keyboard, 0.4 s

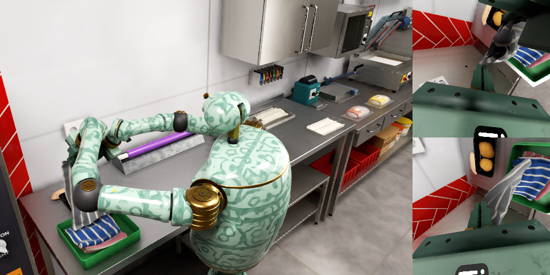R -433 760 1184, -63 75 20, 64 64 -42, 4. L -492 713 1098, -58 77 27, 64 64 -42, 2. Base. Camera 1105, 1 48 88, 100 -3 0

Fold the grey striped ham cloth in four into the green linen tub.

R> a5 f7 w8 l1 L> a7 f7 w7 e1 l1 x1
